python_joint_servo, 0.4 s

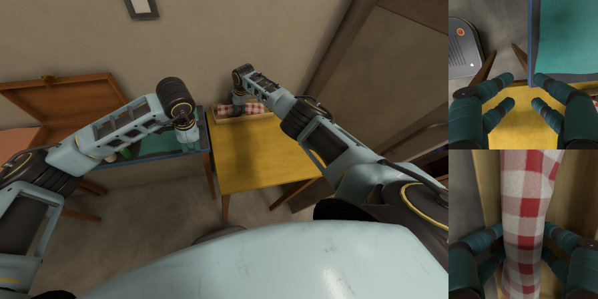R joints 68 18 -60 37 54 -72 -158, 682 -251 32, 26 -3 -96, -96 10 -26, 42, tips 18 -28 130, 19 30 131, -19 29 131, -19 -28 131. L joints 71 17 -73 103 -116 102 72, 444 0 141, 18 -2 -98, 98 -12 18, 23, tips 18 19 131, 19 -19 131, -19 -19 131, -19 19 131. Torso joints 682. Base. Camera 122 -20 569, 52 -15 -84, -28 -96 0
right.servo_j([1.182, 0.314, -1.050, 0.652, 0.936, -1.252, -2.762])
right.gripper.move(0.042)
right.move_thumb(0.018, -0.028, 0.130)
right.move_index(0.019, 0.030, 0.131)
right.move_middle(-0.019, 0.029, 0.131)
right.move_ring(-0.019, -0.028, 0.131)
left.servo_j([1.237, 0.305, -1.270, 1.801, -2.025, 1.776, 1.249])
left.gripper.move(0.023)
left.move_thumb(0.018, 0.019, 0.131)
left.move_index(0.019, -0.019, 0.131)
left.move_middle(-0.019, -0.019, 0.131)
left.move_ring(-0.019, 0.019, 0.131)
torso.move(0.682)
base.move(0.000, 0.000, 0.000)

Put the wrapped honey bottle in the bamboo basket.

right.servo_j([1.180, 0.316, -1.047, 0.653, 0.939, -1.250, -2.765])
right.gripper.move(0.054)
right.move_thumb(0.019, -0.036, 0.131)
right.move_index(0.019, 0.036, 0.131)
right.move_middle(-0.019, 0.036, 0.131)
right.move_ring(-0.019, -0.036, 0.131)
left.gripper.move(0.022)
left.move_thumb(0.018, 0.020, 0.132)
left.move_index(0.019, -0.020, 0.131)
